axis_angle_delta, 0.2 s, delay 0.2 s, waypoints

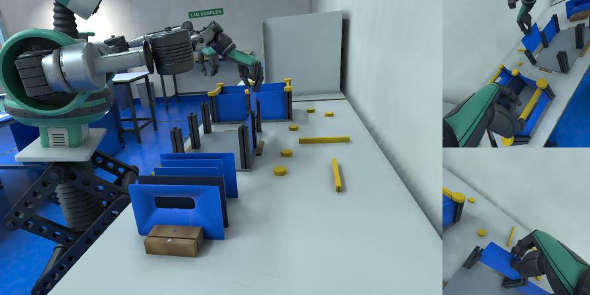R 599 34 991, 7 -4 -100, 91 -40 8, 0, tips 15 40 124, 24 53 125, 6 54 125, -10 42 56, -22 42 51. L 501 431 1008, 0 -1 -100, -70 71 0, 26, tips 15 -26 124, 23 -67 126, 6 -67 125, -10 -40 66, -21 -39 59. Base. Camera 344 -993 1184, 11 93 -35, 98 -16 -10

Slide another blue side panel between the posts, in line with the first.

right position: 0.0 0.0 -6.5; rotation: -0.88 -0.47 -0.05 0.6; thumb: 0.1 1.0 -0.3; index: -0.1 -0.5 -0.2; middle: 0.0 -0.4 -0.2; ring: 0.0 0.0 0.0; little: 0.0 0.0 0.0
left position: 0.0 0.0 0.0; rotation: 0.85 -0.14 -0.50 0.5; gripper: 2.5; thumb: 0.0 0.0 0.0; index: 0.0 0.0 0.0; middle: 0.0 0.0 0.0; ring: 0.0 0.0 0.0; little: 0.0 0.1 0.0
base: 0.0 0.0 0.0
